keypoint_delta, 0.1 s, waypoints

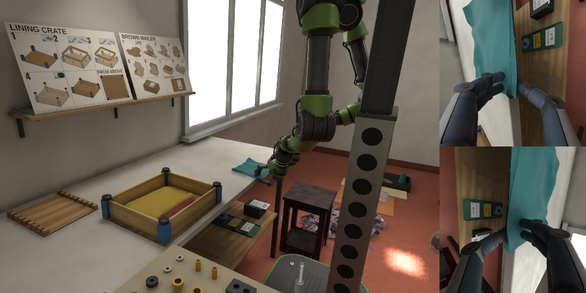R 285 553 1361, -74 64 21, -62 -77 18, 12, tips 0 -9 143, 12 19 146, -12 20 146. L 207 554 1233, -52 64 56, 44 77 -47, 16, tips 0 11 143, 12 -21 146, -12 -22 146. Base. Camera 553, 1 31 95, 100 -2 0

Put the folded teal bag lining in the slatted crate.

R497495501493491501507510496t500508497i500487496m500488497 L497494502495489508508513493t500490496i500513496m500514496 B500500501
